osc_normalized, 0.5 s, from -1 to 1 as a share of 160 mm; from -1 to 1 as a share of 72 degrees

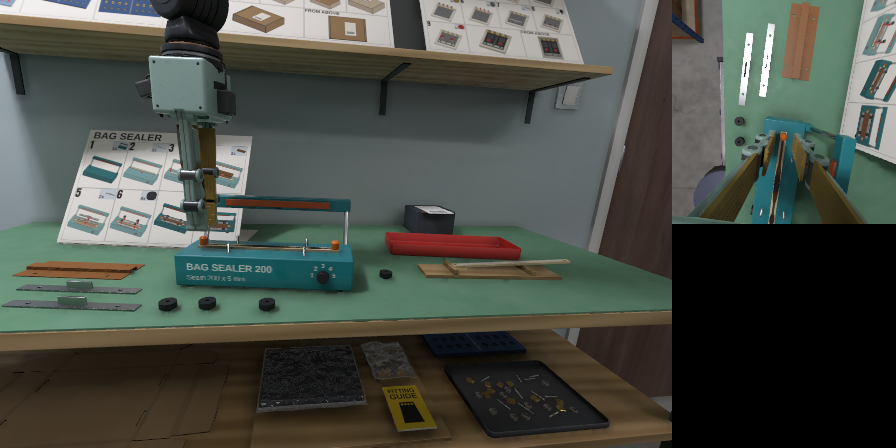R 698 -468 119, 0 0 -100, -13 -99 0, 34. Base. Camera 540 101 237, -14 -96 -23, -99 13 4

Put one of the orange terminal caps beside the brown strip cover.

[0.000, 0.000, -0.156, 0.000, 0.000, 0.000, 0.71, 0.000, 0.000, 0.000]
